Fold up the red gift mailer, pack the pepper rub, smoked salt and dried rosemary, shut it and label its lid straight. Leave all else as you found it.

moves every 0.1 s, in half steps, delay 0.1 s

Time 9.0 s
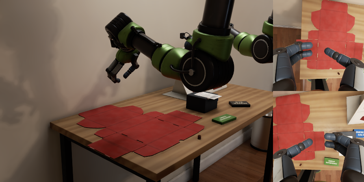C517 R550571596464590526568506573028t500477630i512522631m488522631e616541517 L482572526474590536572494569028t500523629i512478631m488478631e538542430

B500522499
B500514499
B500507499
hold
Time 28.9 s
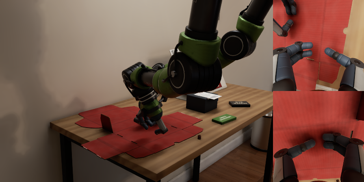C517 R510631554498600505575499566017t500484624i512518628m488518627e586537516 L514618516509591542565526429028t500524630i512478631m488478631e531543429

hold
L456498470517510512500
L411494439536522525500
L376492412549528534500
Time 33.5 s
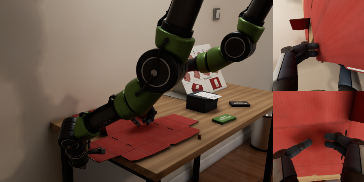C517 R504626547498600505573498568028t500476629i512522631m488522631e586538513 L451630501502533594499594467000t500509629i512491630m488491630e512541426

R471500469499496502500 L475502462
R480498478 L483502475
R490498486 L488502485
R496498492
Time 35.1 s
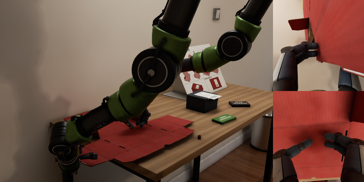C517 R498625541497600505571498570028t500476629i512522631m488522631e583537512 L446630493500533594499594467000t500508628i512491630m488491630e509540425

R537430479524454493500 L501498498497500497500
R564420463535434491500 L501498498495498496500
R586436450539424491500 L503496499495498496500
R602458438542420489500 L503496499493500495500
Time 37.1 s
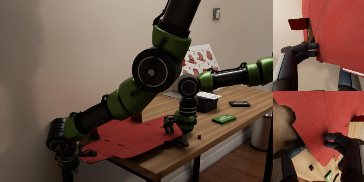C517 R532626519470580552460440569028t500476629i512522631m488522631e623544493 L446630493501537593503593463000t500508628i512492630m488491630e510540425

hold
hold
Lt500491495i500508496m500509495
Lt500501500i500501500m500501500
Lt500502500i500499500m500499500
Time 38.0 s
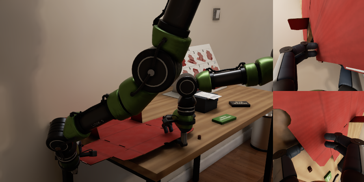C517 R531626519470580552460440569028t500476630i512522631m488522631e623544493 L446630493501538593504593462005t500511629i512489630m488489631e510540425

hold
Lt500505500
hold
hold
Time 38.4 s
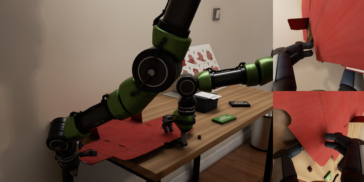C517 R531626519470580552460440569028t500477630i512522631m488522631e623544493 L446630493501538593504593462026t500522629i512479630m488479631e510540425

hold
hold
L503500499
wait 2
L500498483
L497496454
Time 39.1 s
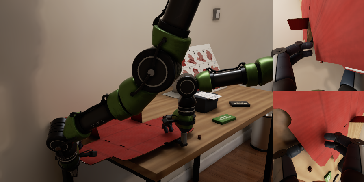C517 R531626519470580552460440569028t500477630i512522631m488522631e623544493 L446630493501538593504593462027t500523629i512478630m488478631e510540425

L497480431496490492500
L497454425492470480500
L505432443487450466500
L517420474482432455500
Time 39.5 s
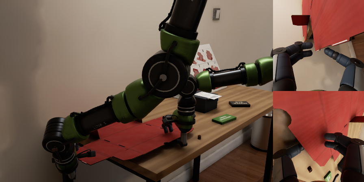C517 R531626519470580552460440569028t500477630i512522631m488522631e623544493 L445626483495540591513591461027t500523629i512478630m488478631e515542421

L535420510480422448500
L552426544479418446500
L563436567479416444500
L572442578479416444500
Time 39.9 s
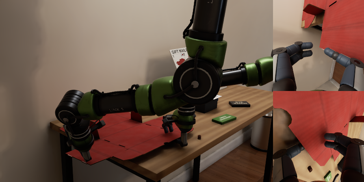C517 R531626519470580552460440569028t500477630i512522631m488522631e623544493 L450614484471556578554576465027t500523629i512478630m488478631e532544417

L575454583479418444500
L576470586479418444500
L576490590479418444500
L575506594480418442500
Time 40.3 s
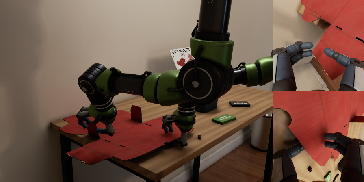C517 R531626519470580552460440569028t500477630i512522631m488522631e622544493 L461607497460575552586551492027t500523629i512478630m488478631e536545416

L576516597480416442500
L576520597480416442500
L574524596479418444500
L570530590479420444500
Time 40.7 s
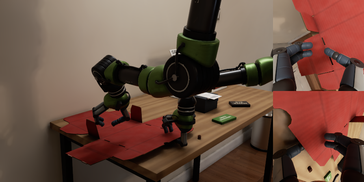C517 R531626519470580552460440569028t500477630i512522631m488522631e623544493 L473611512468592524592523532027t500523629i512478630m488478631e529544425

L561544581482430449500
Rt500500499 L547566565487444459500
L534580548491460471500
L521582531494472481500
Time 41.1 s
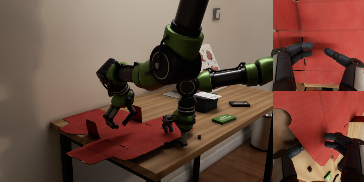C517 R531626519470580552460440569028t500477629i512522631m488522631e623544493 L483619525489599505577505563027t500523629i512478630m488478631e521540439

L513572517
L506558506499492496500
L502542501
Rt500501500 Lt500503502
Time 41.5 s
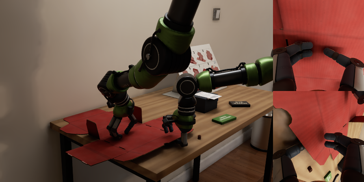C517 R531626519470580552460440569029t500476630i512522631m488522631e623544493 L485630529495600502571502570025t500520627i512478630m488478629e517536449

L500526494t500504504
Lt500504504m500499502
Lt500501502i500502500m500501501
Rt500504498 Lt500498501i500504500m500503501
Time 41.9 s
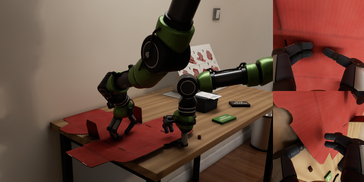C517 R532626519470580552460440569030t500474631i512522631m488522631e622544493 L485630529495600503571501571025t500520626i512478630m488478628e516535450

R498494499t500505498 Lt500496500i500506499m500505500
R495474502 Lt500495500i500505499
R489454507t500505497 Lt500497501
R478440520t500505497 Lt500500503i500500501m500502502
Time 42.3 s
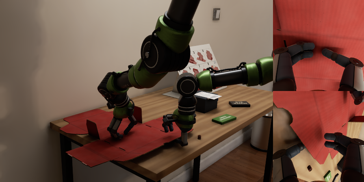C517 R531624519470580552460440569030t500475631i512522631m488522631e623544493 L485630529495600503571501571017t500516624i512483628m488481626e516535450

R465436532t500506497 Lt500503504i500498502m500501503
R452444545498500499500t500506497 Lt500504505i500497502m500500504
R445458555 Lt500505505m500499504
R439478559499500497500t500507497 Lt500506505i500496502
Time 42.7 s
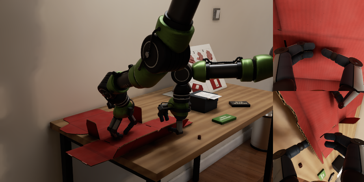C517 R526615525470580552460440569030t500475630i512522631m488522631e620544493 L485630529495600503571502571016t500515624i512483628m488481626e515535450

R436496562t500507497
R438516561499502497500t500507497 Li500496502m500498503
R442534556 Lt500506504m500497503
R451552549
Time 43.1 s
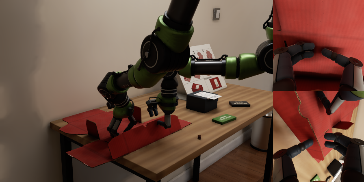C517 R517615534471581551459441570025t500480628i512522631m488522631e609544495 L485630529495600503570501571017t500516625i512482628m488482627e515535450

R461562539t500501500
R474548527t500498502 Lt500506505
R484530516t500494506
R499502504t500490509
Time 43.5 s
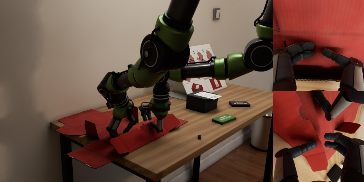C517 R512621539472581551459442571016t500489619i512522631m488522631e599543499 L484630530495600503570501571018t500517625i512481629m488481627e515535451

R509480493t500487511
R522468480497498501500t500485512
R533466465491492501500t500483511
R539474461477480500500t500486508 L506522489i500498502
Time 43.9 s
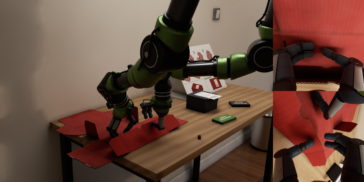C517 R513618537470582550459442571026t500479629i512522631m488522631e602544498 L484630529495600503571501571019t500517625i512481629m488481627e515535450

R537486460461468501500
R532498464451460502500t500497501
R527506465446456504500t500501499
R528514463447456505500t500503498
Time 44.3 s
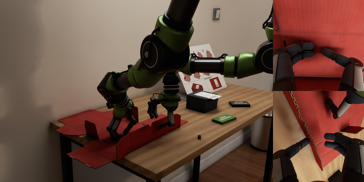C517 R519615530463589526447457573036t500468634i512522631m488522631e608544496 L484630529495600503571501571019t500517625i512481629m488481627e515535450

R530520462452460504500t500506497
R523516470467472503500t500506497
Rt500505497
Rt500503498
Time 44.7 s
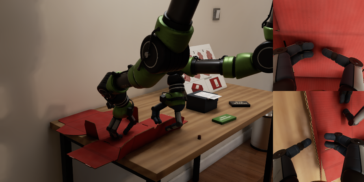C517 R523618524459591495433473569030t500474631i512522631m488522631e608544498 L484630529495600503571501571019t500516625i512480629m488481627e515535450

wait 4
R500502500
hold
R500502500
R500502500
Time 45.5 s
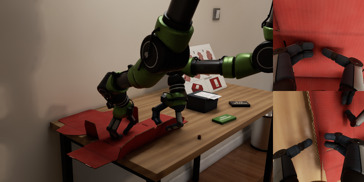C517 R523618524459591493432474569028t500476630i512522631m488522631e607544498 L484630529495600503571501571019t500516625i512480629m488481627e515535450

hold
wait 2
R488486523503502499500
R474474544509506499500
R461472556524518498500
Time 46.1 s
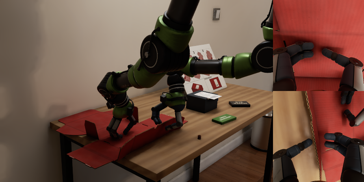C517 R522618525459591494432474569028t500476630i512522631m488522631e607544498 L484630529495600503571501571019t500516625i512480629m488481627e515535450

R455482554541528498500
R456494546552536497500
R458502542558538499500
R458518540552536501500t500503499
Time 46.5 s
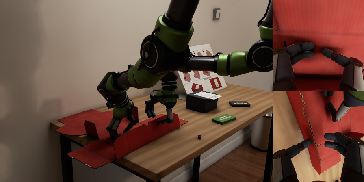C517 R516615535462590521443459571030t500475630i512522631m488522631e604544500 L484630529495600503571501571019t500516625i512480629m488481627e515535450

R456534540546530501500
R460556535529520502500
R464566530516510502500t500503500
R470556525t500500503
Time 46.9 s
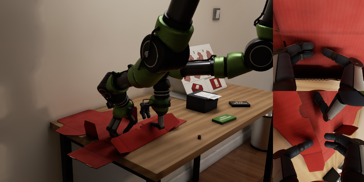C517 R511620540468583546453444568024t500480624i512522631m488522631e599543499 L484630530495600503571501571019t500517625i512480629m488481628e515535451

R472540526t500496508
R478510522t500493512
R486484514t500490515
R499468504499500502500t500488516
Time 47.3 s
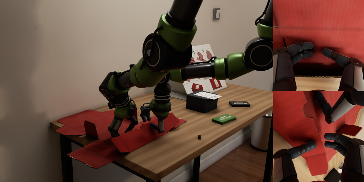C517 R511622540467582548454442567019t500486619i512522631m488522631e598543500 L486630528495600503571501571020t500517626i512480629m488481628e515535451

R515464488494496500500t500487514
R528474476479484499500t500487511
R535484466463470497500t500489507
R535494466449458499500t500493503
